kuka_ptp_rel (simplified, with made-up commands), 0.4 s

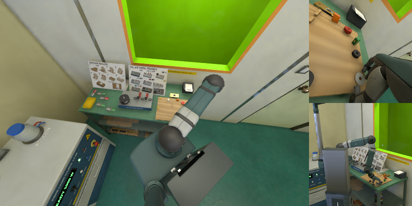R joints 77 71 124 -52 0, 162 -378 858, 0 0 -100, 23 -97 0, 26, tips 16 18 107, 16 76 107, 6 43 74. Torso joints 857. Base. Head -35 56. Camera -2 133 1797, 46 -32 -83, -57 -82 0

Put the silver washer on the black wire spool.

PTP_REL {A1 -0.07, A2 -0.09, A3 0.09, A4 -0.03, A5 0.05}
GRIP(18.8)
SET_thumb({thumb_x 1.2, thumb_y 5.1, thumb_z -0.3})
SET_index({index_x 0.5, index_y -5.7, index_z 0.3})
